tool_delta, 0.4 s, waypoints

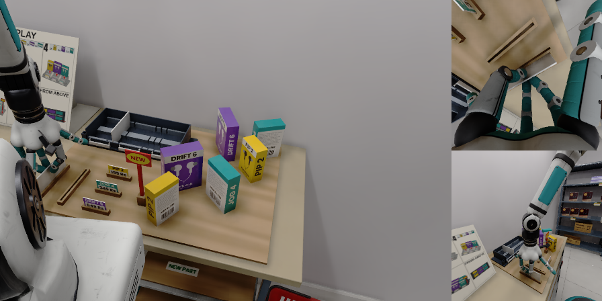R -393 575 599, 0 100 0, -98 0 21, 9, tips 0 -13 147, 111 -36 131, 8 10 147, -8 10 147, -108 -35 134. Base. Camera 637, 6 63 78, 100 -9 0

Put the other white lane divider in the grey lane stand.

R500499503500500500491t500506499i503499497m495493501r505493501l495499495 B500500500
